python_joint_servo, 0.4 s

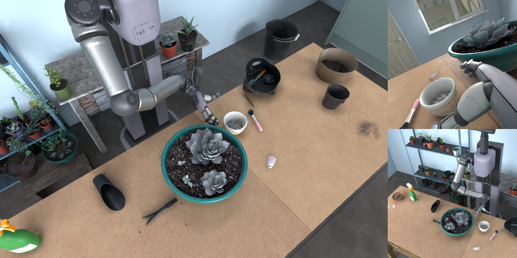R joints 49 10 62 101 -32 92 9, 382 142 841, 60 72 -34, 77 -64 0, 81, tips 12 -31 89, 18 110 90, 3 111 90, -11 111 87. Torso joints 828. Camera 826 -308 1644, -44 32 -84, 59 81 0
arm.servo_j([0.863, 0.179, 1.077, 1.756, -0.550, 1.614, 0.158])
arm.gripper.move(0.081)
arm.move_thumb(0.012, -0.031, 0.089)
arm.move_index(0.018, 0.110, 0.090)
arm.move_middle(0.003, 0.111, 0.090)
arm.move_ring(-0.011, 0.111, 0.087)
torso.move(0.828)

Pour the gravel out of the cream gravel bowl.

arm.servo_j([0.855, 0.137, 1.089, 1.626, -0.535, 1.532, 0.196])
arm.move_thumb(0.012, -0.031, 0.090)
arm.move_ring(-0.011, 0.112, 0.088)
